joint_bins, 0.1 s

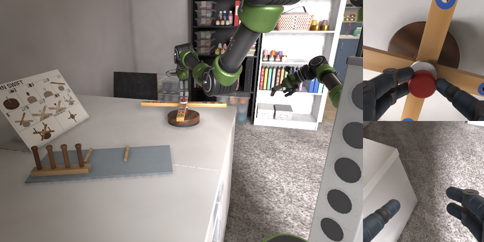R joints 31 -16 126 51 -82 63, 482 -330 146, 68 -18 -71, -26 -97 0, 59, tips 0 -39 145, 12 37 146, -12 37 146. L joints -9 34 72 10 -68 164, 721 105 143, 0 0 -100, 91 -40 0, 27, tips 0 23 144, 12 -21 146, -12 -23 147. Torso joints 588. Base. Camera -390 728 511, 81 -45 -37, -49 -87 -1

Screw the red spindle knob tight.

128 128 128 128 128 128 121 128 128 128 128 128 128 128 128 128 132 132 121 153 116 85 21 128 127 128 128 129 128 128 130 127 128 128 128 128
